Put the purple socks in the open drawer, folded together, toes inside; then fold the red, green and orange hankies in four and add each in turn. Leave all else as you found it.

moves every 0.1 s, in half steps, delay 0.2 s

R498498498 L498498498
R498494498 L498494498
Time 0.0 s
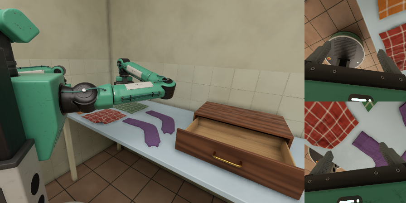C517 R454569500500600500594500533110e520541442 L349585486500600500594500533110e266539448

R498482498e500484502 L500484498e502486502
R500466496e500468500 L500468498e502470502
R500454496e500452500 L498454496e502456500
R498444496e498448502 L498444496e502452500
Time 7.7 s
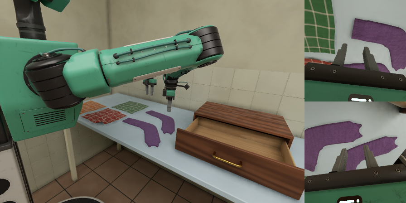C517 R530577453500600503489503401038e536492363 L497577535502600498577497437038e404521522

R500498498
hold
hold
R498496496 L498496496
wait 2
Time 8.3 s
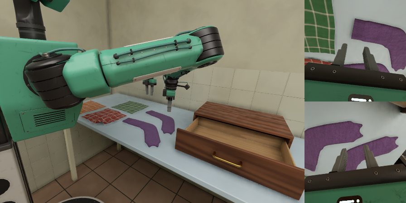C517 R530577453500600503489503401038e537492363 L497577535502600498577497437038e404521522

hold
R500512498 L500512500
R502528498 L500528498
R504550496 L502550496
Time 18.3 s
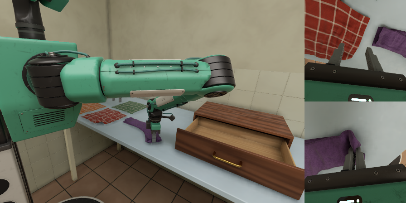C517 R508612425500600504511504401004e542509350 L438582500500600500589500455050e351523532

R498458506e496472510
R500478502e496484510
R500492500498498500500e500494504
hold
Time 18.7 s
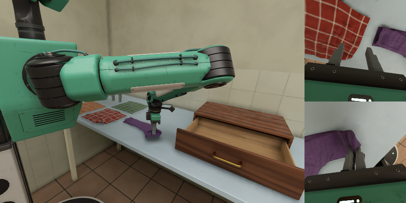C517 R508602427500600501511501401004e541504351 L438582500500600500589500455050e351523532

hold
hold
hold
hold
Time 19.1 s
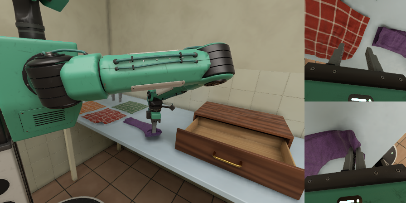C517 R508601427500600500511500401004e541504352 L438582500500600500589500455050e351522532

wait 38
R498484508496498498500
R497468518494494498500
R495452534490490498500
R492446544486486497500
R488448556482482495500
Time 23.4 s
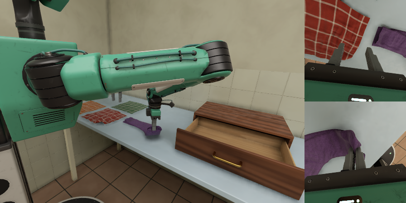C517 R507596431501600496515496401004e540501356 L438582500500600500589500455050e351522532

R486458561478480495500
R483472567474478493500
R479488569472476491500e447494620
R473506567472474489500
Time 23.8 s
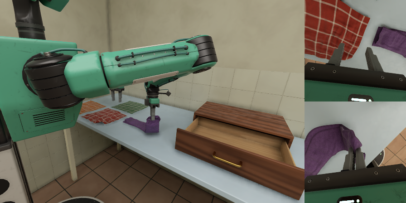C517 R504587446507598479530478407004e534497375 L438582500500600500589500455050e351522532

R471520563475474487500
R470536555477474487500
R470546547479476487500
R474552539482480489500
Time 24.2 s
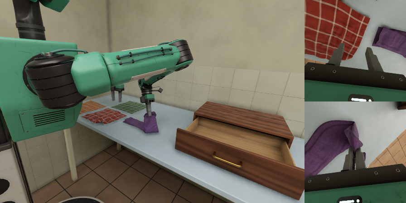C517 R499591458518592465542461418004e521500399 L438582500500600500589500455050e351523532

R477552533488484492500
R481550525494490496500
R485546517498496498500
R489542514
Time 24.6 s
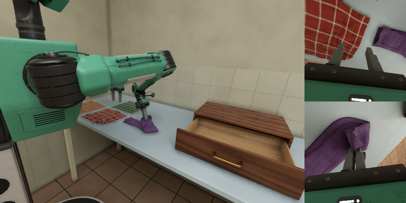C517 R494602466528587458548450428004e510509413 L438582500500600500589500455050e351523532

R492534512500500500514
R494520508
R494506506500500500510
R494498506
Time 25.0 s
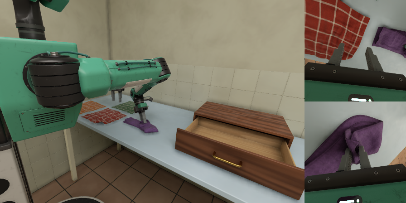C517 R492609469528586458548450428018e506516416 L438582500500600500589500455050e351523532

R494496508
R487488516
R483476521502500500505
R489460518506506502500
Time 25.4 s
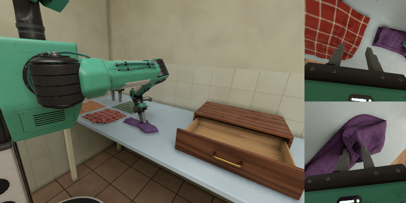C517 R490608472528586458548450428033e504516418 L438582500500600500589500455050e351523532

R502446504510516504507
R531436473518530509500e558450448
R556430446525542513508
R571428431530548511500 L502500494
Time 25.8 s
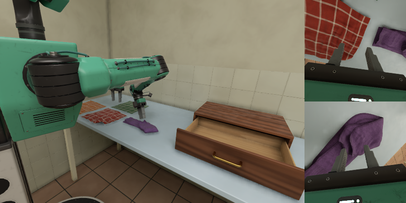C517 R491599472521590462541456420040e509509414 L438582501501600500589500455050e351523532

R571430427530550509511 L506502494
R573436429526554505500 L512508492
R575442431522558503512 L521514487
R577452433516560501500e545468388 L531522481498500498500
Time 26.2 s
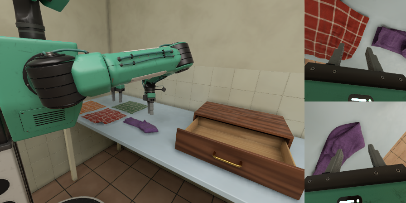C517 R506585458504597478510477403059e528498387 L439583500500600500589500455050e353523532

R579456433512560500512 L539526480
R579458433510560498500 L541530478498500498500
R579460433510560496512 L541530476
R579460433510562494500 L539528478500500496500
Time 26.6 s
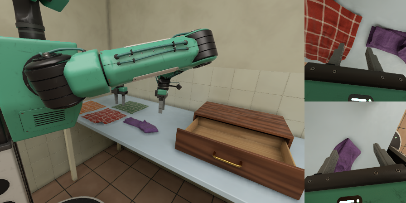C517 R525574443496599489462489408093e537492363 L448589495502600499589498455050e361526532

R577460435510560494511e508482408 L539528478e544514496
R573460439508556492500 L537526479498500496500e540512496
R566464445506552492504 L535524481
R552474456504540494500 L525518487
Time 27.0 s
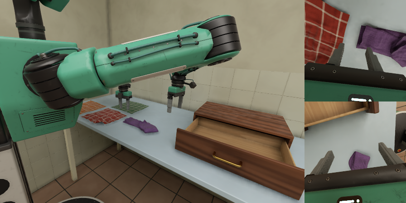C517 R539567431497600497431496428106e538488342 L455595491503600498589496455050e370530531

R535482471502526496500 L516512491
R517490487500512496500
R502496496500504498500 L500500498
R496498500
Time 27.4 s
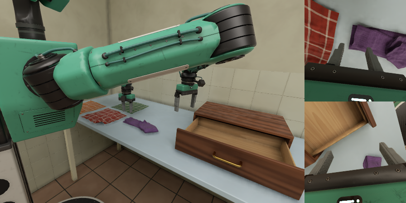C517 R547564424500600500417500445110e538487334 L459598489504600498589496455050e374532530

hold
L498500498
L500512498
L502528498
L504548496
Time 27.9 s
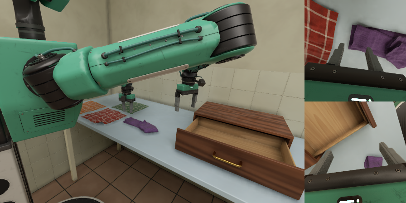C517 R547564424500600500417500445110e538487334 L459598489504600498589496455050e375532530

L506560494500502498500
L504558496
L500546498
L498536498
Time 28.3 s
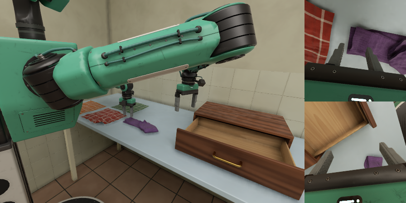C517 R547564424500600500417500445110e538487334 L461610489504600498589495454050e376538529

L498528498500498500490e506510496
L502514496
L506510496500500500485
L506510494
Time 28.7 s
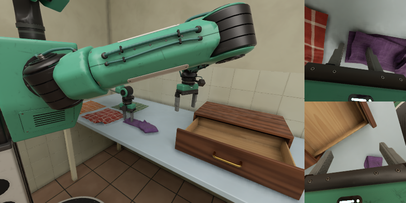C517 R547563424500600500417500445110e538487334 L461615488505600498589495455040e377540528

L506510494500500502490
L508510494500500502490
L506510494500500502492
L506512494
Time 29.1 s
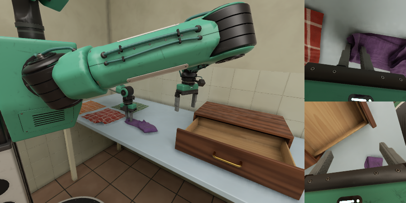C517 R547564424500600500417500445110e538487334 L463615487505600498589494455021e379540528

L506512494500500502491
L506512494500500502493
L506512494500500502495
L506512494
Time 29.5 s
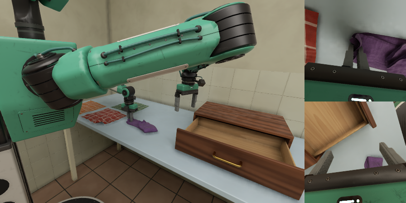C517 R547564424500600500417500445110e538487334 L465615487505600497589494455006e381541527

L504508494
L504496494
L506480494502500502500
L508456494504500504500
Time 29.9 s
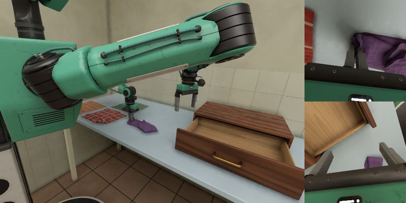C517 R547564424500600500417500445110e538487334 L466615486505600497589495455005e382541527

L510438492504500506500e528464501
L506442492
L504458494502500504500
L502478498
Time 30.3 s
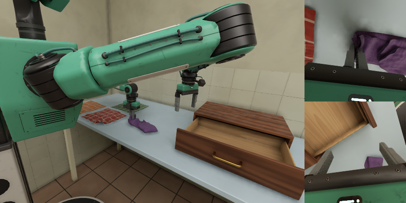C517 R547564424500600500417500445110e538487334 L469606485502600499589498454005e387535527

hold
hold
L498498498
hold
